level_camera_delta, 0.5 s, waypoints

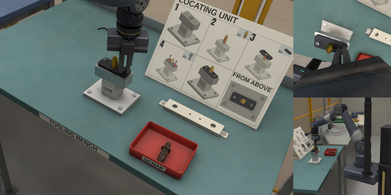R 13 586 772, 0 100 0, 100 0 8, 8. Base. Camera 723, 9 67 74, 99 -13 0

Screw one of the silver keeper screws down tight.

R499501500500587500515 B500500500
